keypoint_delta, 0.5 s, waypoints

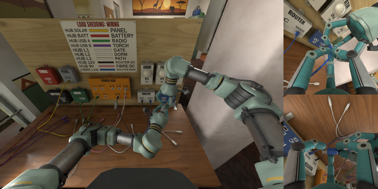R 147 390 433, -3 100 -1, -81 -3 -59, 30, tips 0 -23 132, 20 11 132, -20 12 133. L 127 383 404, 40 -1 92, 16 -98 -8, 2, tips 0 10 145, 7 -4 146, -8 -4 145. Base. Head 0 36. Camera 609, 0 59 81, 100 0 0

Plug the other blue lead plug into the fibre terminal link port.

R513453514504501504498501497t500500500i500500500m500500500 L500500500499505500501496500t500496498i495503497m504502498 B500500500
